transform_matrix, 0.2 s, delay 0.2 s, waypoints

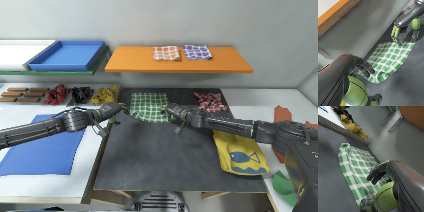R 533 -32 27, 30 30 -91, 63 65 42, 40, tips 15 19 124, 24 74 125, 6 74 125, -10 40 66, -21 39 60. L 456 192 111, 26 -16 -95, -81 50 -31, 46, tips 15 -17 124, 24 -77 125, 6 -77 125, -10 -40 66, -22 -39 60. Base. Camera 100 3 610, 66 1 -75, 2 -100 0
right matrix: -0.718 0.627 0.302 0.533 0.696 0.653 0.298 -0.032 -0.010 0.425 -0.905 0.027; gripper: 0.040; thumb: 0.015 0.019 0.124; index: 0.024 0.074 0.125; middle: 0.006 0.074 0.125; ring: -0.010 0.040 0.066; little: -0.021 0.039 0.060
left matrix: -0.521 -0.812 0.262 0.456 -0.853 0.497 -0.158 0.192 -0.002 -0.306 -0.952 0.111; gripper: 0.046; thumb: 0.015 -0.017 0.124; index: 0.024 -0.077 0.125; middle: 0.006 -0.077 0.125; ring: -0.010 -0.040 0.066; little: -0.022 -0.039 0.060
base: 0.000 0.000 0.000

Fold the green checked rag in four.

right matrix: -0.711 0.637 0.297 0.509 0.703 0.648 0.293 -0.058 -0.005 0.417 -0.909 0.022; gripper: 0.049; thumb: 0.014 0.010 0.124; index: 0.024 0.075 0.125; middle: 0.006 0.075 0.125; ring: -0.010 0.040 0.067; little: -0.021 0.039 0.059
left matrix: -0.520 -0.813 0.262 0.457 -0.854 0.497 -0.151 0.193 -0.008 -0.302 -0.953 0.111; thumb: 0.015 -0.016 0.124; index: 0.024 -0.078 0.125; little: -0.021 -0.039 0.060
base: -0.001 0.000 0.000
